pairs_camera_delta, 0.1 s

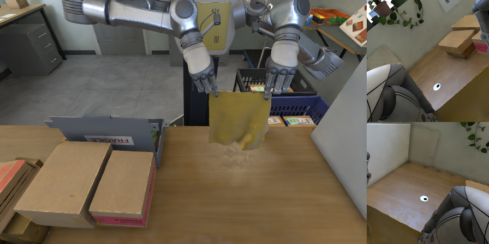R 95 -92 576, 39 67 63, 0 69 -73, 0, tips 17 44 135, 19 55 136, 7 48 68, -11 46 60. L 250 -82 558, -3 81 59, 24 -57 79, 0, tips 17 -41 135, 18 -56 136, 7 -47 77, -11 -44 69. Base. Camera 682, -1 -72 -69

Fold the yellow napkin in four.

R: position x=-3 y=+0 z=+0 rotation rx=+0.0 ry=+0.0 rz=+0.2 thumb thumb_x=+3 thumb_y=+24 thumb_z=-9 index index_x=+3 index_y=-21 index_z=-10 middle middle_x=+0 middle_y=+0 middle_z=+0 ring ring_x=+0 ring_y=+0 ring_z=+0 | L: position x=+5 y=+1 z=-1 rotation rx=+0.0 ry=+0.0 rz=-0.3 grip=+1 thumb thumb_x=+1 thumb_y=-7 thumb_z=-1 index index_x=+1 index_y=+5 index_z=-2 ring ring_x=+0 ring_y=+0 ring_z=+0 | base forward=+0 left=+0 turn_left=+0.0
